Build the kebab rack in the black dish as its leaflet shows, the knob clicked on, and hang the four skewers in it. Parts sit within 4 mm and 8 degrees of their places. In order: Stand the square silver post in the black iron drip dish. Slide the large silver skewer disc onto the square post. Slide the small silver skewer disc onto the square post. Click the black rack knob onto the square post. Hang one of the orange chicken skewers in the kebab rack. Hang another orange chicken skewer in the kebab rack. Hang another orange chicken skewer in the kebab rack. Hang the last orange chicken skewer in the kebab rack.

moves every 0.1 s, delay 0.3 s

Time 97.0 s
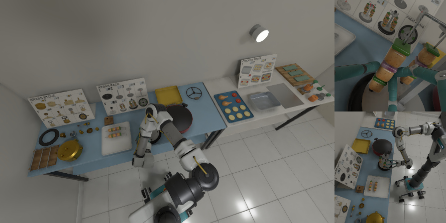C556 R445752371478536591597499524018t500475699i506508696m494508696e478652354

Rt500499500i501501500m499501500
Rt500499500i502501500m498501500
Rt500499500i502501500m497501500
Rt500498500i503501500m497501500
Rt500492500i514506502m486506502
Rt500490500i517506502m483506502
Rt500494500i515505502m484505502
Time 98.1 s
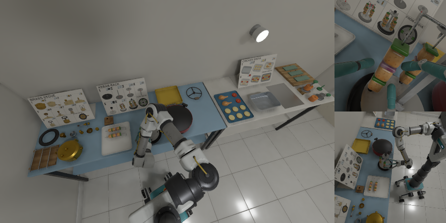C556 R445752371478536591597499524051t500463699i525516699m475516699e478652354

R501494485i501500500m499500500
R503490476e491500494
R505487470e487499491
R500484467e477493483
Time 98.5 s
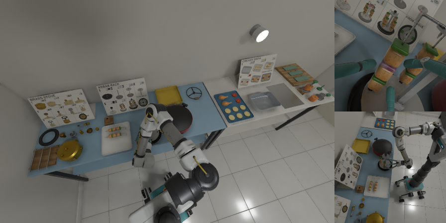C556 R445751370478536591597499524052t500467699i528516699m472516699e478652354

R491481467e474488481
R476480473500501500500e477486482
R463481480497503499500
R460488488493508499500
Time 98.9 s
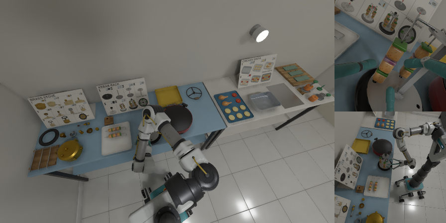C556 R446748361477536590597499525053t500467699i529516699m472516699e473652351

R463495493488512498500
R468501497485515498500
R470503499483516498500
R472503501483517499500
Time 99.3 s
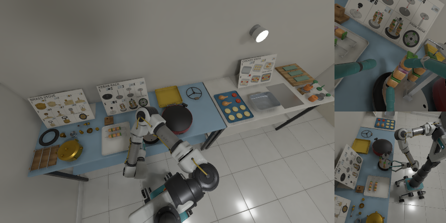C556 R435742354483541590598499519053t500467699i529516699m472516699e467646346

R473503503483517500500
R475503504483516501500
R476503505483516502500
R477503507483516503500
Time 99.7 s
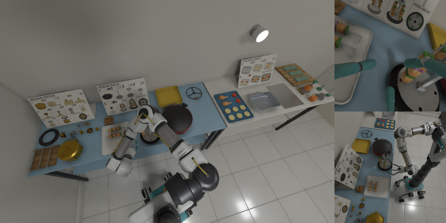C556 R426744354502558581600499499053t500467699i529516699m472516699e470647349

R477503509484516503500
R478504510484516504500
R480504510484516505500
R481503511484516506500
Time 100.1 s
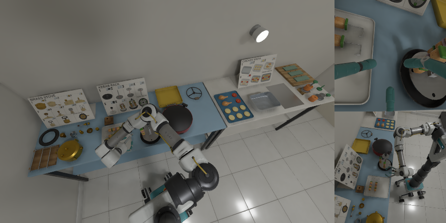C556 R418747355515574566598499479053t500467699i529516699m472516699e473651350

R482504511485517507500
R482504512485517508500
R483505512486517509500
R484504513486516509500
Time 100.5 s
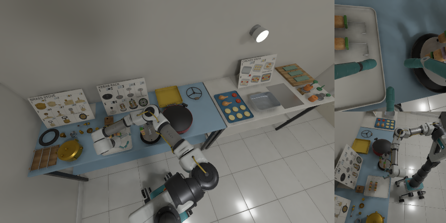C556 R413749358521585549592499462053t500467699i529516699m472516699e475655351

R485505513487516510500
R484505513487516511500
R485505513488517511500
R485505513488517512500
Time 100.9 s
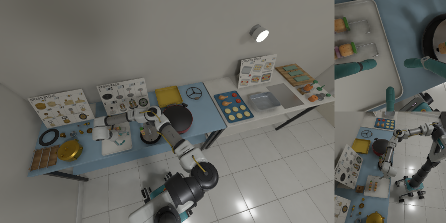C556 R406752361520594526581499442053t500467699i529516699m472516699e477661353

R486506512489517512500
R486507511489516513500
R486507510490516514500
R486507510491517514500
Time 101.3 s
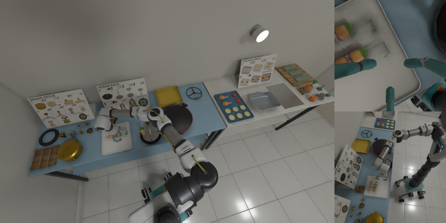C556 R400754365510599508568499426053t500467699i529516699m472516699e481666354

R486507509491517515500
R485508508492517515500
R485508506493516515500
R486508506494516515500
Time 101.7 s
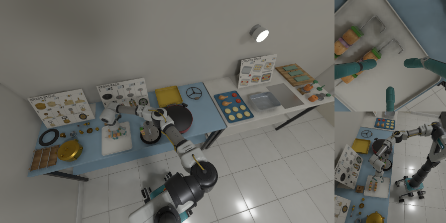C556 R394757368494600495551499414053t500467699i529516699m472516699e486672355

R487508504495515514500
R490506503496512512500
R492504501497508509500
R495502500498505505500
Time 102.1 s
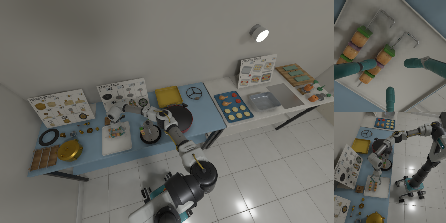C556 R388760371475596490533499406053t500467699i529516699m472516699e492678357

hold
hold
hold
hold
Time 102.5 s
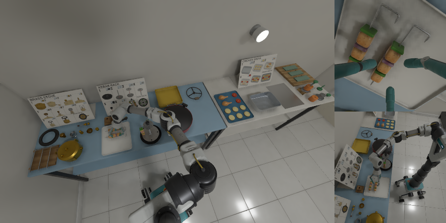C556 R384762372465593490525498403053t500467699i529516699m472516699e495681357

R493504496t500502500i497498500m503498500
R486509494501500500500t500512497i485491496m515491496
R483517493t500503499i496498499m504498499
R486521494t500499501i502502501m498501501
R492521496
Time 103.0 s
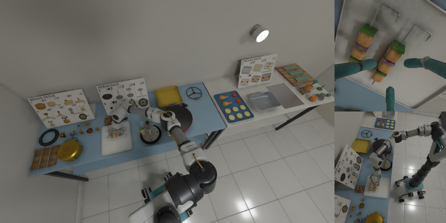C556 R383763372464593490524498403050t500468699i527515699m473515699e493682355

R497516498
R500509498
R501504498
hold
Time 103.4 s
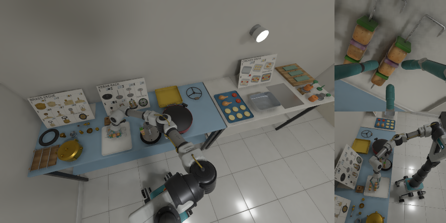C556 R378770370465593490524499403047t500470700i526515699m475515700e488685352

hold
Rt500503500i499499501m503499500
Rt500506500i497498501m505497500
hold
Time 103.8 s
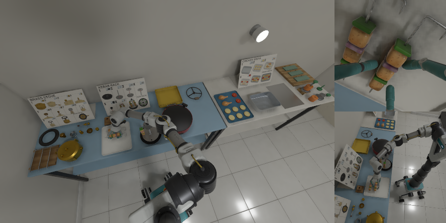C556 R378771370465593490524499403046t500470700i524515699m474515700e488685352

R499500499t500506500i497497501m505497500
Rt500499500i497497500m505497500
Rt500499500i496497500m501499500
Ri496497500
Ri496497500
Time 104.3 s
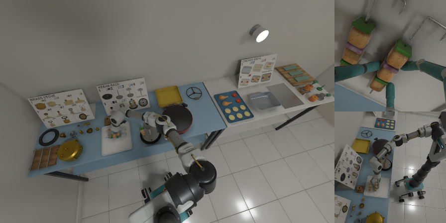C556 R378772370465593490524499403035t500476700i520512700m480512700e488685352

Ri496497500
Ri495496500
Ri499499500
Rt500508498i493495497m509495497
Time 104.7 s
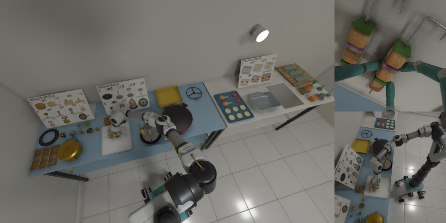C556 R378772370465593490524499403033t500473700i516510700m480511700e488686352

Rt500515496i486491494m516491495
Rt500519494i480487491m521488492
Rt500519494i485486492m514489494
Rt500521493i490485494m507488496
